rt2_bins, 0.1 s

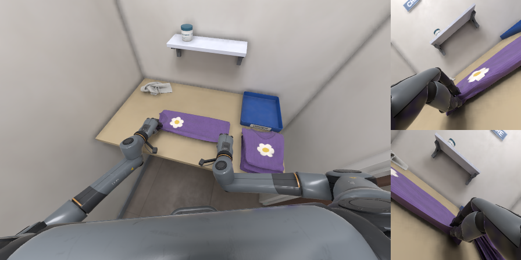R 462 -165 30, 52 -17 -83, 79 -28 55, 0, tips 15 39 124, 24 51 125, 6 53 126, -13 48 121. L 576 165 29, 52 -18 -84, -79 27 -55, 0, tips 15 -37 124, 24 -53 126, 6 -53 126, -13 -48 121. Base. Head -4 55. Camera 122 -5 629, 57 -4 -82, -7 -100 0

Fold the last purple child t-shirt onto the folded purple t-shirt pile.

0 128 128 128 128 129 128 255 127 126 129 128 130 129 128 129 128 128 128 128 128 128 128 128 129 128 254 128 130 130 128 127 129 128 128 128 128 127 128 128 128 128 128 128
